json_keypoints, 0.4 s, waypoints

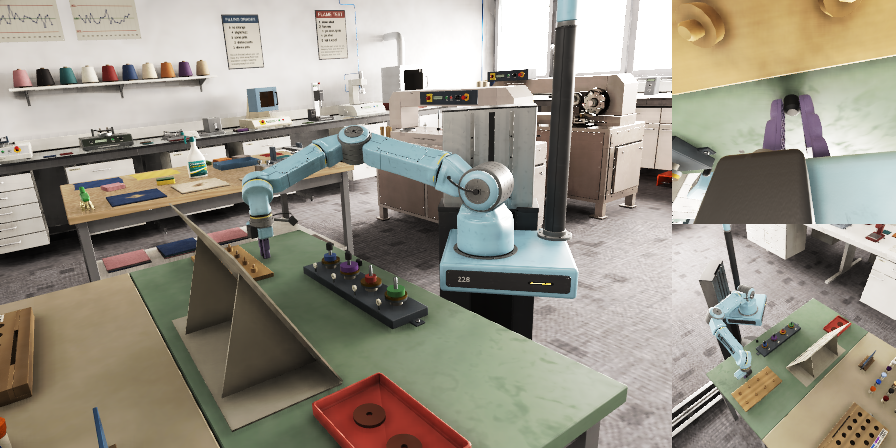R 175 -609 16, -1 0 -100, -64 -77 0, 16. Base. Camera 1317 25 481, -90 -32 -29, -31 95 -8
{"arm": {"points": [176.2, -608.9, 136.5, 186.9, -594.8, 16.4, 164.0, -622.4, 16.5]}, "base": [0.0, 0.0, 0.000]}

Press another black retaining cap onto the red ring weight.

{"arm": {"points": [176.1, -607.1, 144.5, 182.4, -599.6, 24.4, 169.5, -614.9, 24.5]}, "base": [-0.4, -0.4, 0.000]}
